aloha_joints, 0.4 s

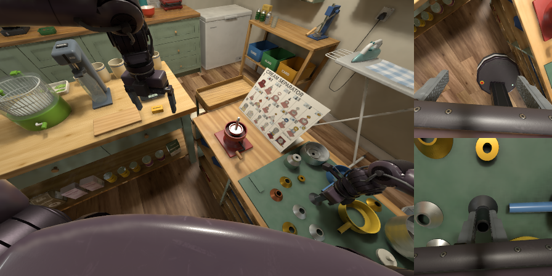R joints 95 90 -127 103 -58 -7 67, 331 -471 47, 0 0 -100, 57 -82 0, 20. L joints 145 38 -131 107 -77 38 147, 461 221 374, 0 0 -100, 0 -100 0, 110. Torso joints 780. Base. Camera 127 7 691, 58 7 -81, 12 -99 0
[2.527, 0.671, -2.292, 1.861, -1.338, 0.660, 2.569, 1.00, 1.662, 1.567, -2.216, 1.798, -1.021, -0.117, 1.163, 0.18, 0.780, 0.000, 0.000, 0.000]

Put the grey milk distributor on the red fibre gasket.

[2.526, 0.671, -2.293, 1.858, -1.338, 0.660, 2.567, 1.00, 1.700, 1.516, -2.140, 1.862, -1.138, -0.116, 1.285, 0.11, 0.780, 0.000, 0.000, 0.000]
